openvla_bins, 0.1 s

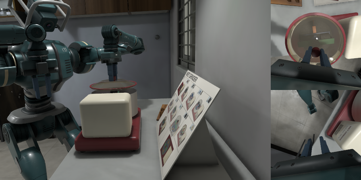R -324 15 737, 5 98 21, 80 -17 58, 26. L -104 -56 974, 5 98 19, -38 20 -90, 27. Base. Camera 379, -5 -98 -20

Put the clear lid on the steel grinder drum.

128 128 128 128 128 128 61 128 128 128 128 128 128 29 128 128 128
